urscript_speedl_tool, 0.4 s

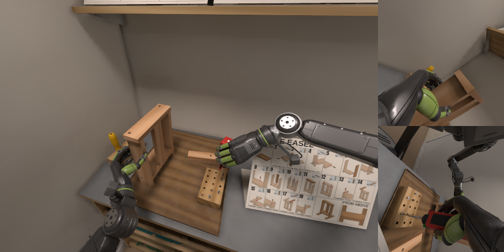R 136 433 372, -42 76 49, -74 2 -67, 36, tips 12 20 124, 22 70 125, 3 72 125, -15 71 122, -29 69 109. L -189 412 378, 40 -1 92, 92 1 -40, 53, tips 15 -12 124, 22 -80 125, 4 -81 125, -12 -81 122, -27 -76 109. Base. Head -13 38. Camera 637, 0 61 79, 100 0 0

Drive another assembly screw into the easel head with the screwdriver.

speedl(in_tool([0.000, 0.000, 0.000, 0.00, 0.00, 0.00]), a=5) # right
rq_move(199) # right
set_thumb([0.000, 0.000, 0.000]) # right
set_index([0.000, 0.000, 0.000]) # right
set_middle([0.000, 0.000, 0.000]) # right
set_ring([0.000, 0.000, 0.000]) # right
set_little([-0.005, -0.001, 0.000]) # right
speedl(in_tool([0.000, 0.000, 0.000, 0.00, 0.00, 0.00]), a=5) # left
rq_move(152) # left
set_thumb([0.000, 0.000, 0.000]) # left
set_index([0.000, 0.000, 0.000]) # left
set_middle([0.000, 0.000, 0.000]) # left
set_ring([0.000, 0.000, 0.000]) # left
set_little([0.000, 0.000, 0.000]) # left
set_base([0.000, 0.000, 0.000])
set_head([0.00, 0.00])
